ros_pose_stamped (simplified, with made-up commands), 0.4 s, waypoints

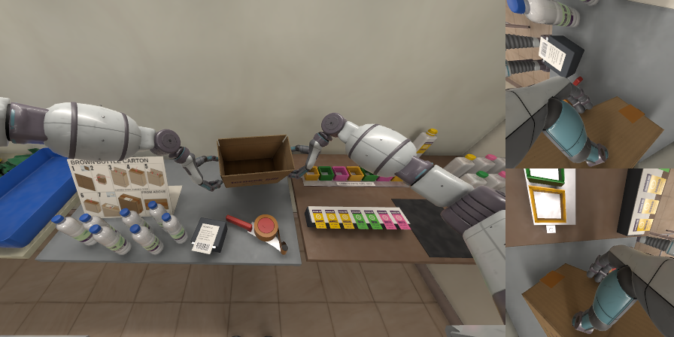R 710 -163 985, 29 84 -45, -62 -20 -76, 80, tips 27 10 154, 34 110 155, 11 110 154. L 652 160 984, 56 -70 -45, 65 3 76, 82, tips 28 -8 154, 34 -110 155, 11 -112 153. Base. Head 0 46. Camera 132 0 1532, 70 0 -72, 0 -100 0
right_pose: {position: {x: 0.7103, y: -0.1626, z: 0.9850}, orientation: {x: -0.772, y: 0.362, z: 0.055, w: 0.519}}
right_gripper: {position: 0.0798}
right_thumb: {thumb_x: 0.0272, thumb_y: 0.0102, thumb_z: 0.1537}
right_index: {index_x: 0.0337, index_y: 0.1103, index_z: 0.1549}
right_middle: {middle_x: 0.0107, middle_y: 0.1105, middle_z: 0.1541}
left_pose: {position: {x: 0.6520, y: 0.1599, z: 0.9840}, orientation: {x: 0.696, y: 0.492, z: 0.031, w: 0.521}}
left_gripper: {position: 0.0825}
left_thumb: {thumb_x: 0.0280, thumb_y: -0.0080, thumb_z: 0.1536}
left_index: {index_x: 0.0336, index_y: -0.1100, index_z: 0.1550}
left_middle: {middle_x: 0.0112, middle_y: -0.1118, middle_z: 0.1532}
base: {forward: 0.0000, left: 0.0000, turn_left: 0.000}
head: {pan: 0.001, tilt: 0.799}

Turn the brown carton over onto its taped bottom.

right_pose: {position: {x: 0.7120, y: -0.1520, z: 0.9348}, orientation: {x: -0.781, y: 0.469, z: 0.152, w: 0.383}}
right_gripper: {position: 0.0951}
right_thumb: {thumb_x: 0.0118, thumb_y: -0.0022, thumb_z: 0.1515}
right_index: {index_x: 0.0337, index_y: 0.1101, index_z: 0.1549}
right_middle: {middle_x: 0.0071, middle_y: 0.1165, middle_z: 0.1552}
left_pose: {position: {x: 0.6518, y: 0.1508, z: 0.9368}, orientation: {x: 0.675, y: 0.613, z: -0.075, w: 0.404}}
left_gripper: {position: 0.0833}
left_thumb: {thumb_x: 0.0210, thumb_y: -0.0072, thumb_z: 0.1535}
left_index: {index_x: 0.0336, index_y: -0.1093, index_z: 0.1550}
left_middle: {middle_x: 0.0087, middle_y: -0.1103, middle_z: 0.1542}
base: {forward: 0.0000, left: -0.0001, turn_left: 0.000}
head: {pan: 0.004, tilt: 0.800}
